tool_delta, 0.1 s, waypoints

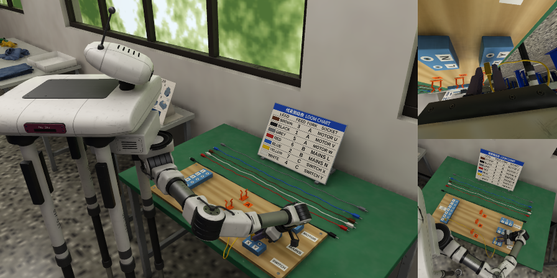R 138 1013 1061, -63 71 31, -45 0 -90, 21. Base. Camera 1080, -2 48 88, 100 5 0

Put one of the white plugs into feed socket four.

R492499476500500500500 B500500500
